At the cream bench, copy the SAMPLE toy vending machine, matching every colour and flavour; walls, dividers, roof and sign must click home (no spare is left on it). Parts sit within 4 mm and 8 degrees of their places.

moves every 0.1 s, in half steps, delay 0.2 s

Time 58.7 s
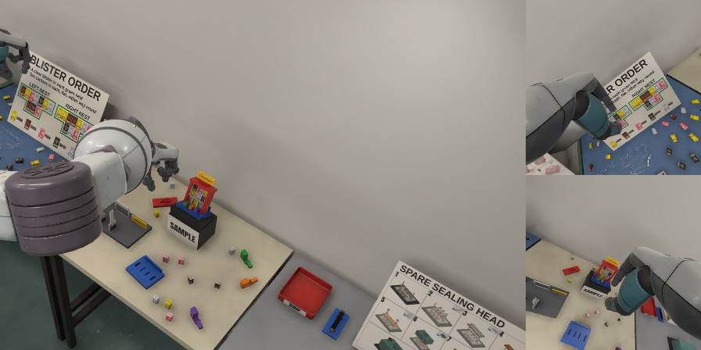C541 R470734498501600500564499577016t521532653i523584655m508554593e453633371 L332734613500600500436500423015t522467653i523417655m508446593e201692573

B504469506
B505467506
B505465507
B505464507
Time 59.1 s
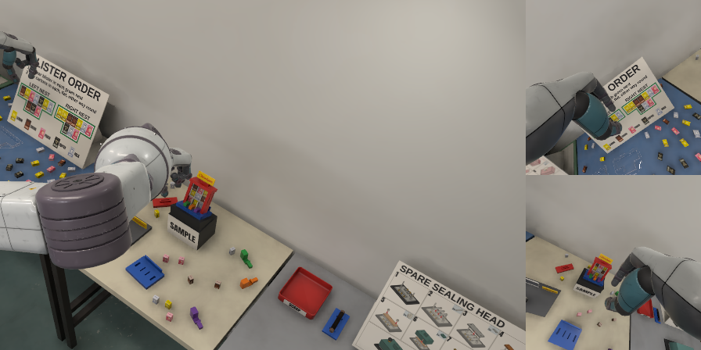C541 R480734494501600500563499578016t521532653i523584655m508554593e465633367 L340734606500600500438500422015t522467653i523417655m508446593e210692565

B505463507
B505461507
B506460507
B506460507
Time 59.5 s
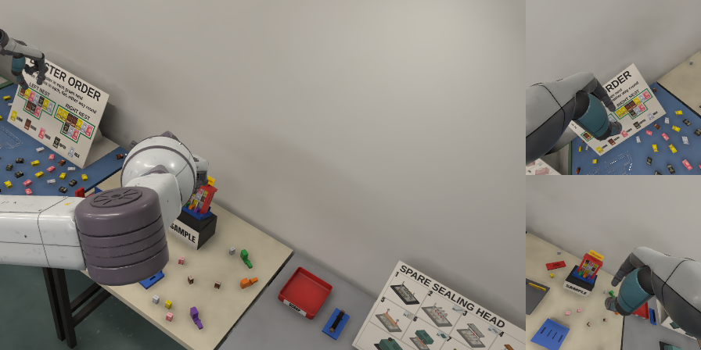C541 R493734489501600500561499579016t521532653i523584655m508554593e480633362 L350734599500600500439500421015t522467653i523417655m508446593e221692554

B506460507
B506459508
B506459508
B506459508
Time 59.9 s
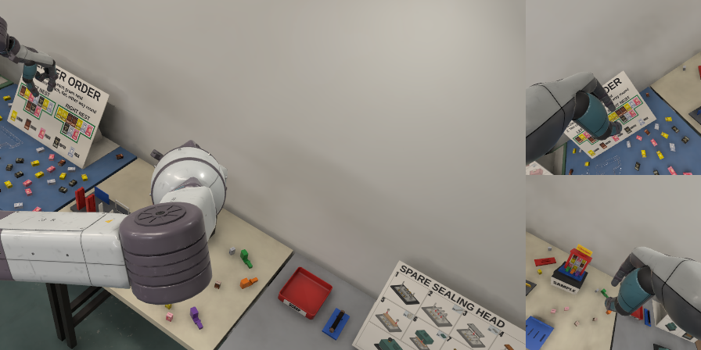C541 R506734484501600500559499581016t521532653i523583655m508554593e496633357 L361734591500600500441500419015t522467653i523417655m508446593e233692544

B505459508
B505460508
B505461507
B506462507
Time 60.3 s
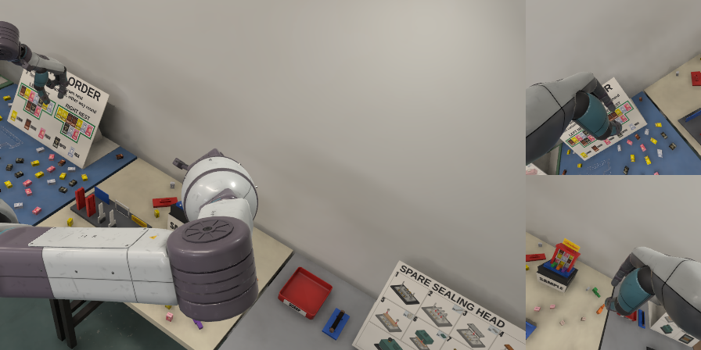C541 R520734479501600500557499582016t521532653i523584655m508554593e513633352 L372734582500600500443500418015t522467653i523417655m508446593e245692533

B506463507
B505464507
B505466506
B504468506
